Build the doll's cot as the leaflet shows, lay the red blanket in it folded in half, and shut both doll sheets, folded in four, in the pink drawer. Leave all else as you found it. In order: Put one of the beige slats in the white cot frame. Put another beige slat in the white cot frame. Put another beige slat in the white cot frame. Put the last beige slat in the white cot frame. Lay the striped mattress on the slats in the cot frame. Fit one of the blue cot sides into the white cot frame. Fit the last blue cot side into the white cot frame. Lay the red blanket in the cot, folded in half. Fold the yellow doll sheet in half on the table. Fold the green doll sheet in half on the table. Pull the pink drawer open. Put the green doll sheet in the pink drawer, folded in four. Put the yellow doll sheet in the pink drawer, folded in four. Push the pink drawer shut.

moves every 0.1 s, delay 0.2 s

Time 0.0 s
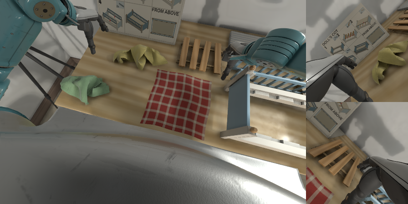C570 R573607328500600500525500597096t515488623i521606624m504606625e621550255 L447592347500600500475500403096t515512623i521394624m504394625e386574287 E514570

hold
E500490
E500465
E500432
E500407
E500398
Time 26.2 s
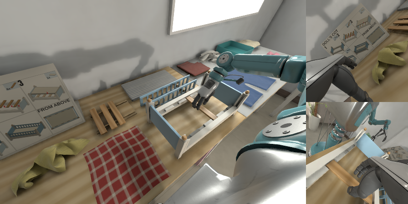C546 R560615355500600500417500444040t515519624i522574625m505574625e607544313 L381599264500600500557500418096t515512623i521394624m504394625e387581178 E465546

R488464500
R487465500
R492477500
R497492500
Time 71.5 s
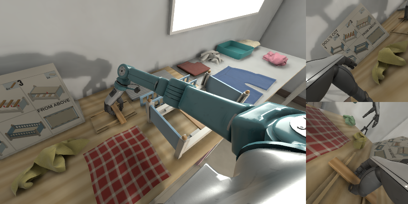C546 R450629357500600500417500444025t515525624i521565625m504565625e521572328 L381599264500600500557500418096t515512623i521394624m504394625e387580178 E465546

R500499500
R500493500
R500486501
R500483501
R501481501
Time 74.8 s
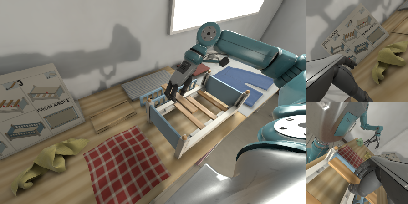C546 R524586337500600501417501444025t515525624i521565625m504565625e602548318 L381599264500600500557500418096t515512623i521394624m504394625e387580178 E465546

R498531494
R496533496
R497529498
R498523499
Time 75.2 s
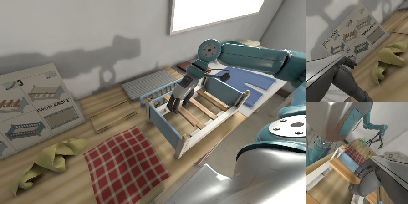C546 R525597331500600500417500444025t515525624i521565625m504565625e606545314 L381599264500600500557500418096t515512623i521394624m504394625e387580178 E465546

R499519500
R499518499
R499518500
R500516500
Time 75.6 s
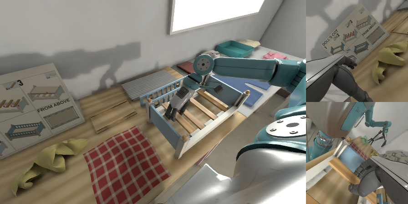C546 R524607330500600499417500444025t515525624i521565625m504565625e605549315 L381599264500600500557500418096t515512623i521394624m504394625e387580178 E465546

R500510500
hold
hold
hold
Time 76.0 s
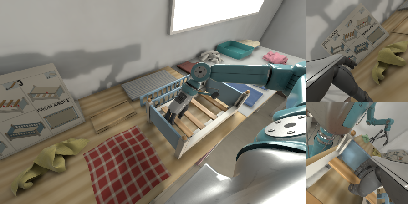C546 R524614330500600500417500444025t515525624i521565625m504565625e604551316 L381599264500600500557500418096t515512623i521394624m504394625e387580178 E465546

R500501500
R499503500
R499504499
R499504499500499500500
R500504499
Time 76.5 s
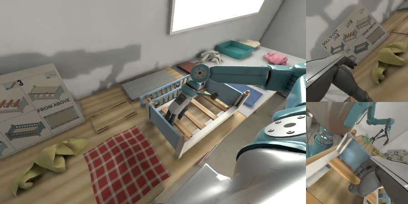C546 R524614330500600500417500444025t515525624i521565625m504565625e604551316 L381599264500600500557500418096t515512623i521394624m504394625e387580178 E465546

R500504500
R500504501
R500504500
R500504500
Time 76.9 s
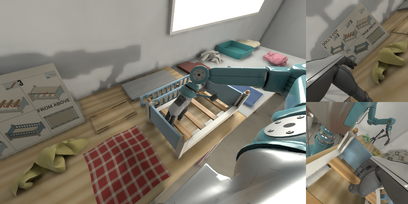C546 R524616330500600500418500443025t515525624i521565625m504565625e603552316 L381599264500600500557500418096t515512623i521394624m504394625e387580178 E465546

R500504500
R500504500
R500504500
R500505500
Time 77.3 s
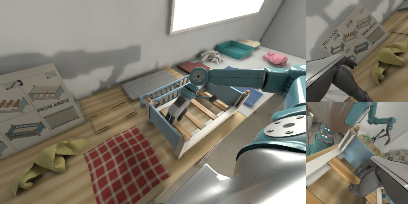C546 R524618330500600500418500443025t515525624i521565625m504565625e603553316 L381599264500600500557500418096t515512623i521394624m504394625e387580178 E465546

R501505500
R501503500
hold
Rt502515497i499489497m501492498
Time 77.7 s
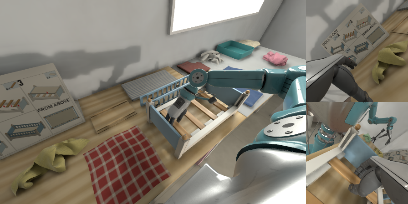C546 R524619330500600500418500443025t515526624i521566625m504566625e603554316 L381599264500600500557500418096t515512623i521394624m504394625e387580178 E465546

hold
hold
Rt501508499i500494499m500496499
R501500501t500500499i501500500m499500500
Rt500499500i500501500m499501500
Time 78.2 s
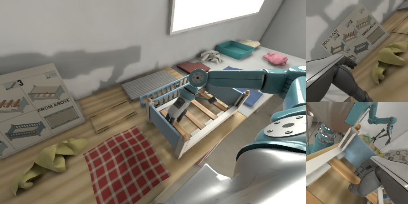C546 R524619330500600500418500443025t515526624i521566625m505566626e603554316 L381599264500600500557500418096t515512623i521394624m504394625e387580178 E465546

R502500501t500498500i500502500m500502500
Rt500498500i500502500m500502499
Rt500497500i500502500m500502499
Ri500503499m500504499
Rm500503500
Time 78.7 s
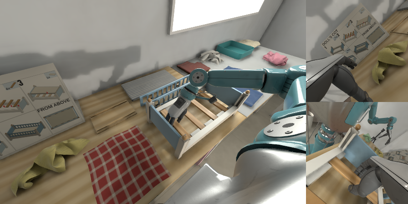C546 R524619330500600500418500443030t515524624i521569626m504569626e603554316 L381599264500600500557500418096t515512623i521394624m504394625e387580178 E465546

Ri500501500
Ri500501500m500502500
R500496500m500501500
R500490500i500501500
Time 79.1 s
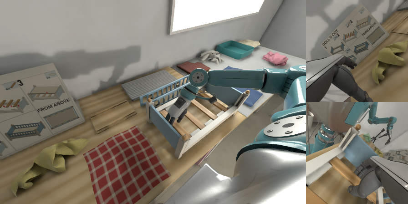C546 R524619330500600500418500443035t515522624i521572625m504572625e603554316 L381599264500600500557500418096t515512623i521394624m504394625e387580178 E465546

R500485501
R500484501
R502481502
R503476504
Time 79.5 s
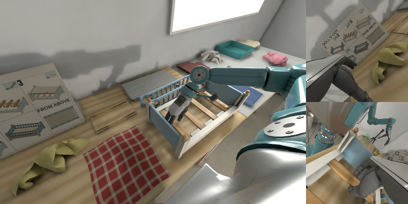C546 R524616330500600500418500443036t515521624i521572625m504573625e604552316 L381599264500600500557500418096t515512623i521394624m504394625e387580178 E465546

R505471508t500499500
R507468511
R507467515
R506468518
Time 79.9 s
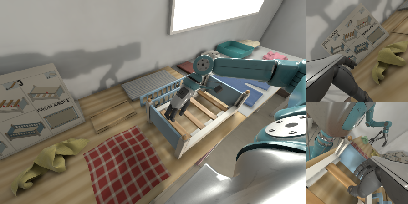C546 R525606332500600500418500443036t515521624i521572625m504573625e605548315 L381599264500600500557500418096t515512623i521394624m504394625e387580178 E465546

R505471522
R504475527
R503478531e484511514
R502480532
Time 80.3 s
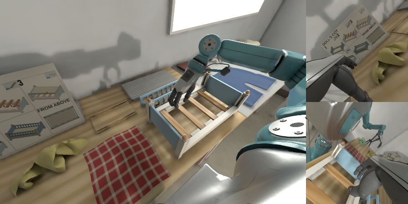C546 R528594338500600500418500443037t515521624i521572625m504573625e604548316 L381599264500600500557500418096t515512623i521394624m504394625e387580178 E465546

R501484525
R500493512
R500499503
hold
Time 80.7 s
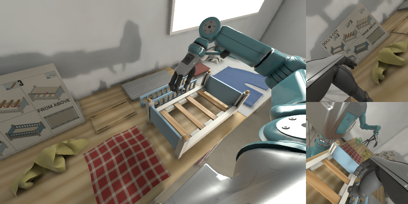C546 R529584352500600499418499443037t515521624i521572625m504573625e597552322 L381599264500600500557500418096t515512623i521394624m504394625e387581178 E465546

R500500500
E501500
E512499
E531496
E558493
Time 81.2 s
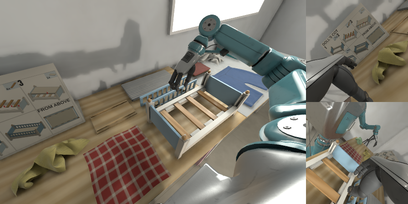C546 R529583353500600500418500443037t515521624i521572625m504573625e596553323 L381599264500600500557500418096t515512623i521394624m504394625e387581178 E465546

E585490
E611487
E633484
E650482
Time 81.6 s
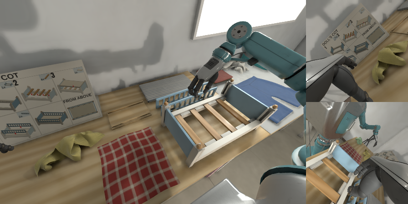C545 R548584346500600500410500457037t515521624i521572625m504573625e609553306 L387600282500600500544500410096t515512623i521394624m504394625e380581196 E474545

E662480
E668479
E669479
E664480
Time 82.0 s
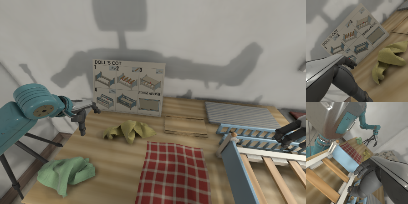C540 R610585289500600500403500523037t515521624i521572625m504573625e632555219 L444601340500600500477500403096t515512623i521394624m504394625e384582278 E513540

E653482
E637484
E616486
E591489
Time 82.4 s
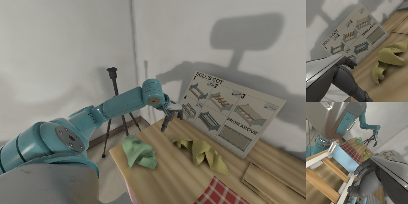C535 R620587199500600500443500582037t515521624i521572625m504573625e590556133 L531603348500600500418500443096t515512623i521394624m504394625e445584341 E554535

E563493
hold
hold
hold
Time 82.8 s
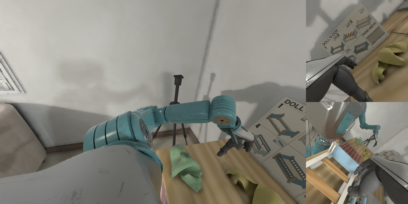C532 R595588150500600500484500599037t515521624i521572625m504573625e539557102 L579604322500600500401500484096t515512623i521394624m504394625e498585353 E580532

hold
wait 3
E498499
E488499
E471499
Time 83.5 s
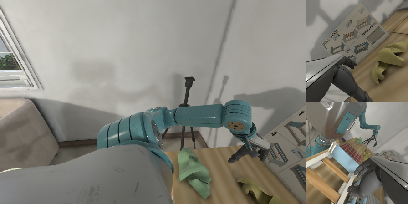C532 R590588145500600500489500599037t515521624i521572625m504573625e532558101 L584604318500600500401500489096t515512623i521394624m504394625e505585353 E583532

E449498
E426497
E403497
E383496
